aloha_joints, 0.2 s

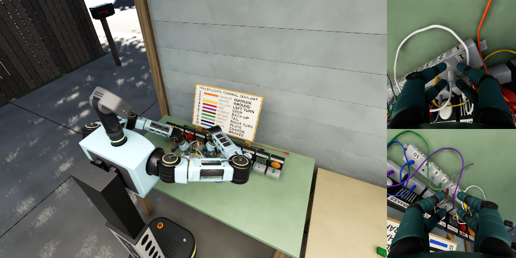R joints 77 66 -92 115 -102 68 95, 455 -233 201, 15 15 -98, -71 71 -1, 19, tips 19 -18 131, 19 18 131, -19 18 131, -19 -17 131. L joints 68 13 -104 76 -122 53 134, 502 -16 60, 26 -17 -95, 54 84 0, 17, tips 19 17 131, 19 -16 131, -19 -16 131, -19 16 131. Torso joints 819. Base. Camera -294 -617 1154, 62 42 -66, 49 -87 -9
[1.181, 0.231, -1.817, 1.333, -2.127, 0.926, 2.335, 0.15, 0.019, 0.017, 0.131, 0.019, -0.016, 0.131, -0.019, -0.016, 0.131, -0.019, 0.016, 0.131, 1.352, 1.149, -1.607, 2.002, -1.782, 1.183, 1.663, 0.17, 0.019, -0.018, 0.131, 0.019, 0.018, 0.131, -0.019, 0.018, 0.131, -0.019, -0.017, 0.131, 0.819, 0.000, 0.000, 0.000]

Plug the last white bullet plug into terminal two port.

[1.181, 0.231, -1.817, 1.334, -2.126, 0.927, 2.335, 0.17, 0.019, 0.018, 0.131, 0.019, -0.017, 0.131, -0.019, -0.018, 0.131, -0.019, 0.018, 0.131, 1.352, 1.149, -1.608, 2.004, -1.783, 1.183, 1.664, 0.18, 0.019, -0.018, 0.131, 0.019, 0.017, 0.131, -0.019, 0.018, 0.131, -0.019, -0.018, 0.131, 0.819, 0.000, 0.000, 0.000]
